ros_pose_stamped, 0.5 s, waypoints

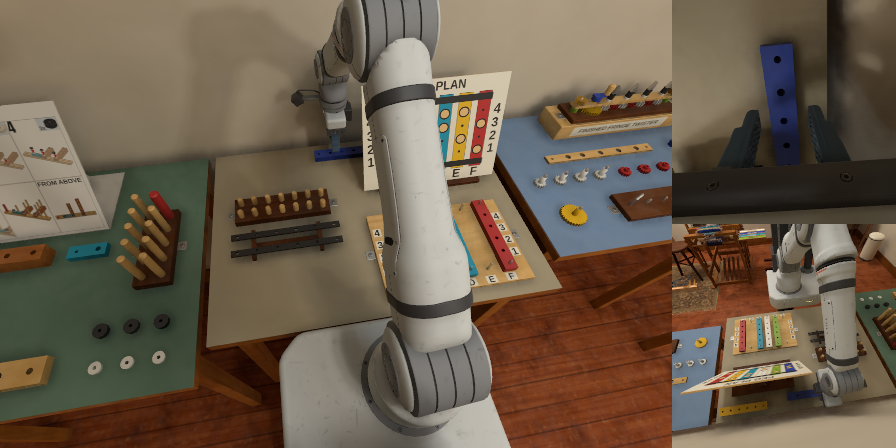R 679 29 48, 5 -2 -100, 100 -2 5, 42. Base. Camera -6 138 675, 55 -9 -83, -16 -99 0
pose: {position: {x: 0.6791, y: 0.0292, z: 0.0484}, orientation: {x: 0.715, y: 0.699, z: 0.012, w: 0.025}}
gripper: {position: 0.0416}
base: {forward: 0.0000, left: 0.0000, turn_left: 0.000}

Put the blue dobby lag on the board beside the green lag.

pose: {position: {x: 0.6792, y: 0.0288, z: 0.0042}, orientation: {x: 0.715, y: 0.699, z: 0.020, w: 0.020}}
